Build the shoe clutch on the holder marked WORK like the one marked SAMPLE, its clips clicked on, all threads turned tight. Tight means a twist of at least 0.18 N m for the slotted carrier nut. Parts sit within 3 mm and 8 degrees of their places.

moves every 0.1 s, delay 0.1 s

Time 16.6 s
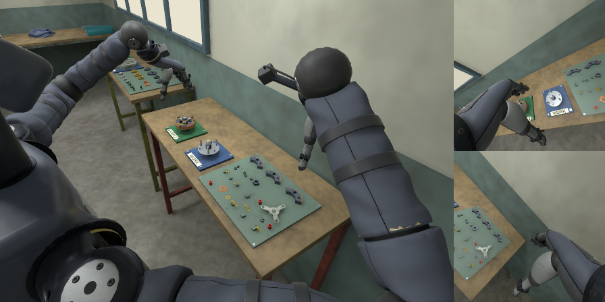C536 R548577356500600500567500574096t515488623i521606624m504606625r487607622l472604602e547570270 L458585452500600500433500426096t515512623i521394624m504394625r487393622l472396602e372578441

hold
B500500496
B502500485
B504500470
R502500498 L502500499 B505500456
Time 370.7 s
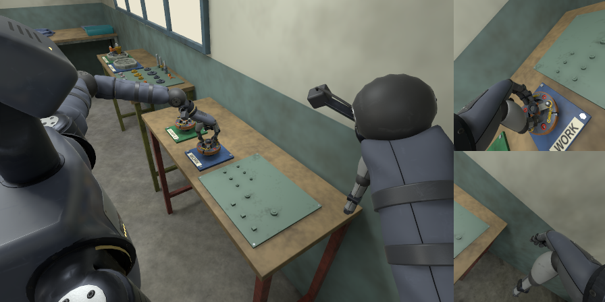C536 R563578327500600500583500556096t515488623i521606624m504606625r487607622l472604602e541571243 L480646470502600501404502472031t515476624i524430625m506431625r490460566l479461560e380578449

L501499501500465500500
L500499501500461500500
L500500500501455500500
L501500500501450500500e538497507
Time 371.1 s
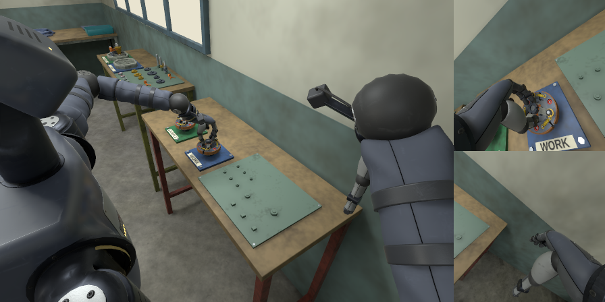C536 R563578327500600500583500556096t515488623i521606624m504606625r487607622l472604602e541571244 L480645470501600501438502421031t515476624i524430625m506431625r490460566l479461560e387578451

L501500500500447500500
L501500500500446500500e554498502
L501501500500445501500
L501499500500445501500
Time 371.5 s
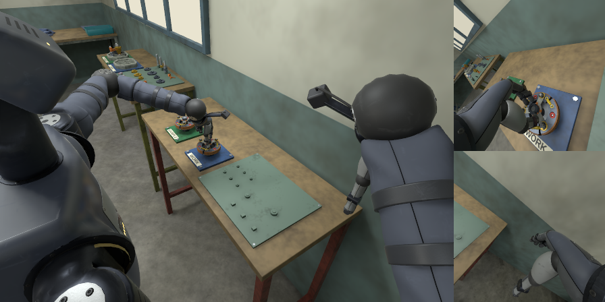C536 R563578326500600500583500556096t515488623i521606624m504606625r487607622l472604602e541571244 L480646470501600503512503401031t515476624i524430625m506431625r490460566l479461560e408578452

L500500499499446501500e548506494
L499501499499446501500e543505492
Re500500500 L500501499499446501500e542495489
Re500502501 L501501499500455501500e535489489
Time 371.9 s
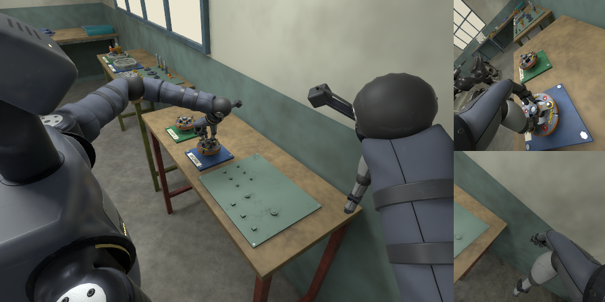C536 R563578327500600500583500556096t515488623i521606624m504606625r487607622l472604602e541570243 L480646470498600501581502441031t515476624i524430625m506431625r490460566l479461560e427579449

L502500500501473500500
L500501500500489500500t500495500i500505500m500504500e507498497
hold
Li500505500m500504500
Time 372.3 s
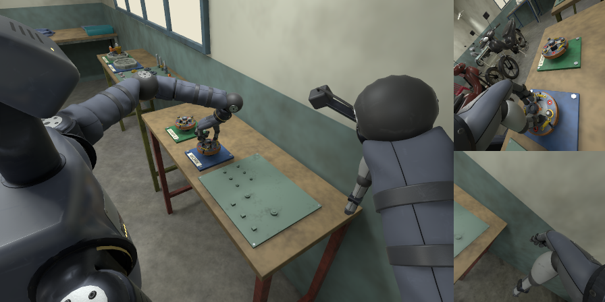C536 R563578327500600500583500556096t515488623i521606624m504606625r487607622l472604602e541570243 L481646470497600501596503473027t515474624i524433626m506433625r490460566l479461560e432577447

L499501500500500500500t500499500i500505500m500504500
Lt500501500i500505500m500504500
Li500501500m500504500
L500500500m500505500
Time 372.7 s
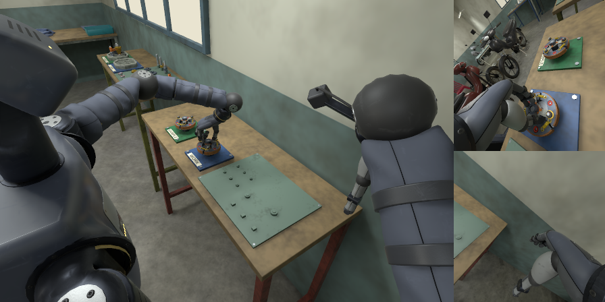C536 R563578327500600500583500556096t515488623i521606624m504606625r487607622l472604602e541570243 L480646470497600501596503473022t515474624i524437626m506438625r490460566l479461560e432577447

Lt500493499i499504499m500501500
Lt501487497i499508498m500503498r500500497l500500498
Lt501487497l501500497
L500500500500511500500t501487496m500505497
L500500500500533500500i498508498r500500497l501499497e482488505
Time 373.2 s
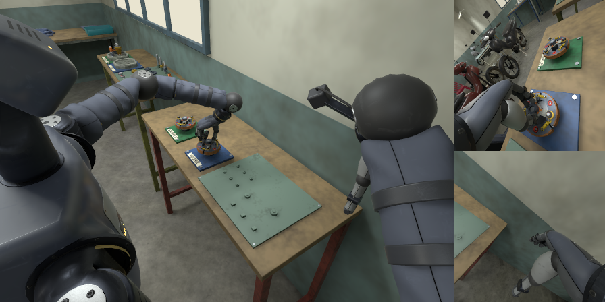C536 R563578327500600500583500556096t515488623i521606624m504606625r487607622l472604602e541570243 L480646470497600501596503471019t515472624i524438626m506438625r491460564l479461557e431576447

L499500500500550500500t501488497
L499499500500556500500i498509497r499500497l500500498
L499500500500557500500t501486496i499510497m500506498r499500497l500500498e456491509
L500500500500557499500t501484495i499511496m500507497l500500498
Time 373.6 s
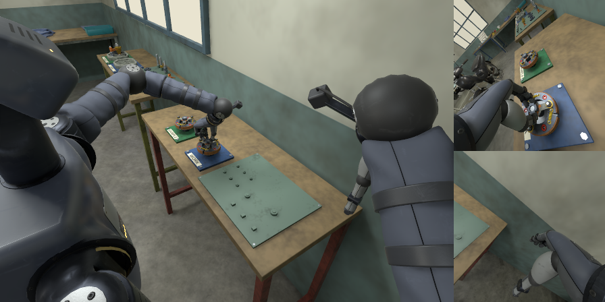C536 R563578326500600500583500556096t515488623i521606624m504606625r487607622l472604602e541570243 L480646470498600502552503414018t515471624i524438626m506438624r490460561l479460555e416571451

L500500500499556500500t501482495r500499497l500499498e449496504
L500500500500556500500t501485496i498509497m500506498l500499498
L500500499500555500500t501484496i498510497r500499498
L499500499500552500500t502483495m500507497r500499498l500499499
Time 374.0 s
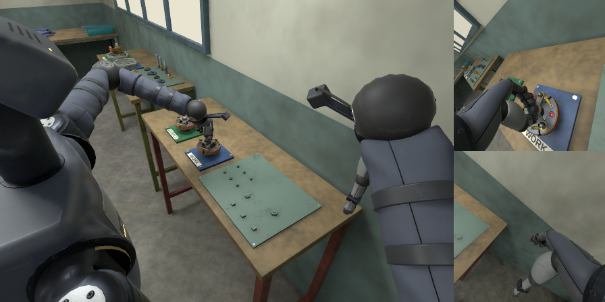C536 R563578327500600500583500556096t515488623i521606624m504606625r487607622l472604602e541571243 L480646471500600503480502402018t515471624i525438626m506439624r490459558l478460552e399571451

L499500500499547500500i498511496r500499499l500499499
L500500500499540499500
L500500499499533499500i497512496r500498499
L500500499499530500500
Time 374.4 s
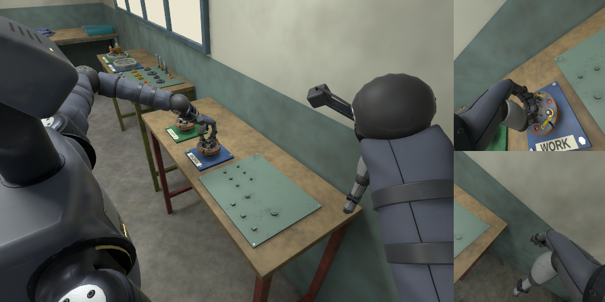C536 R563578327500600500583500556096t515488623i521606624m504606625r487607622l472604602e541571244 L480646471502600502417502444018t515470624i525438626m506438625r490458556l478458551e382575449

L500500500500529500500
L499500500500529500500t503485496
L499500500500529500500t502487496i498510497m500507497e503511502
L500500500499529500500
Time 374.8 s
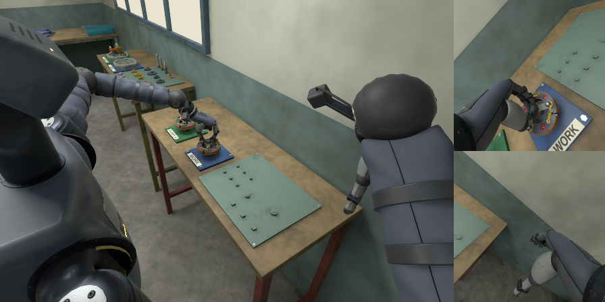C536 R563578327500600500583500556096t515488623i521606624m504606625r487607622l472604602e541571243 L480646471502600501401502485018t515471624i524437626m506438625r490457556l478458551e381577449

L499500500499531500500m500506498e511512504
L499500499500537500500
L500500499500541500500t502485495i498511496m499507497
L500500499500547501500t502484495i498512496m499508497
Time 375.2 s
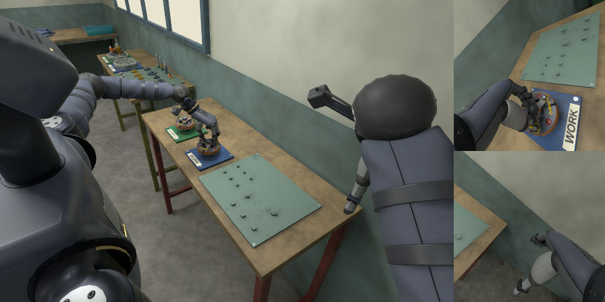C536 R563578327500600500583500556096t515488623i521606624m504606625r487607622l472604602e541571243 L480646471502600499406503535018t515471624i524437626m506438625r490457556l478458551e390581451

L500500499500553500500t502486496i498510496m500506497
L500500499500556500500t502489497i498509497m500505498e562505500
L500500499500557500500
L499500499501557500500t501487496
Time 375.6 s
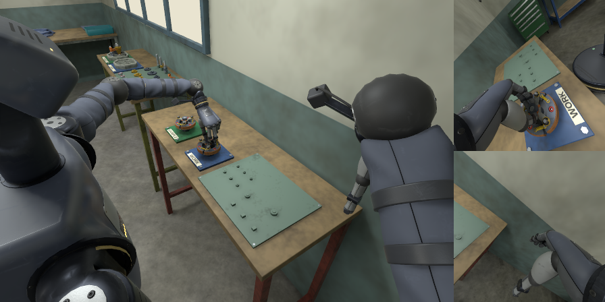C536 R563578327500600500583500556096t515488623i521606624m504606625r487607622l472604602e541570243 L481646470501600498459503591018t516471624i524438625m506439624r490457556l478458551e415584451

L499500499501557501500t501485496i499510497m500505498
L499499500500543501500t500493498i500505499m500502499e547498485
L500499500500520501500t501500500i500499500m500499500
Lt500501500i499498500m500498500
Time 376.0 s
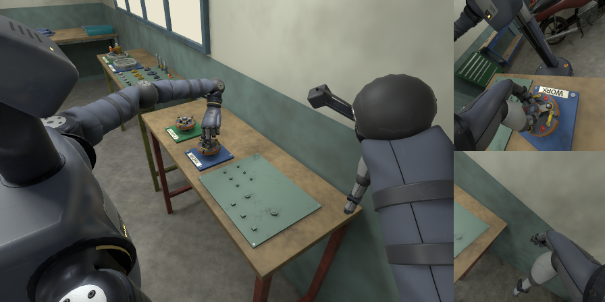C536 R563578327500600500583500556096t515488623i521606624m504606625r487607622l472604602e541570243 L481646470500600496527503596019t516472624i524438626m505439624r490457556l478458551e433585446

Lt499502500i499497500m500496500
Lt499503500i500496500m500495500
hold
Li500496500m500497500r500501501l500500501
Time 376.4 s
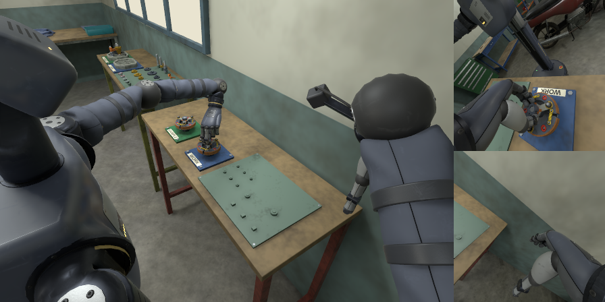C536 R563578327500600500583500556096t515488623i521606624m504606625r487607622l472604602e541570243 L481646470500600497528503596025t516475624i523435626m505435624r490457556l478458551e433585446

Lm500498501r500502504l500502504
Lm501498501l500501503
Lr500502506l501502505
Lt499500500r500500504l501500503
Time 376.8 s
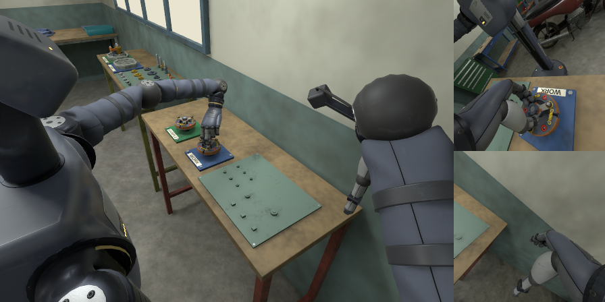C536 R563578327500600500583500556096t515488623i521606624m504606625r487607622l472604602e541570243 L481646470500600497528503596030t516476624i523431626m506432625r490459559l478460554e434585446

Lm500499500r500500504l500500503
Lr500500503l500500502
L499499500500494500500
L499498500500484500500r500500502
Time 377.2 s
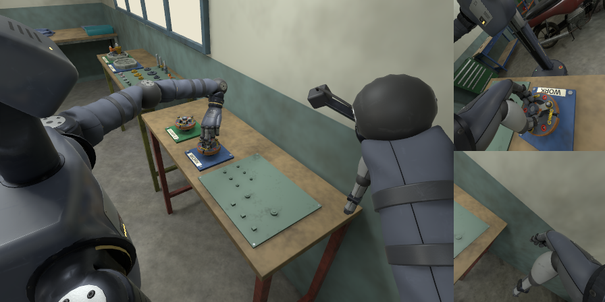C536 R563578326500600500583500556096t515488623i521606624m504606625r487607622l472604602e541570243 L481646470499600497527503596031t515476624i523431626m506431625r490459564l478460558e432585446

L499498500500470500500r500500501l501500501
L499498501500457500500
L498499501500449500500e440495512
L498499500500446499500l500501501
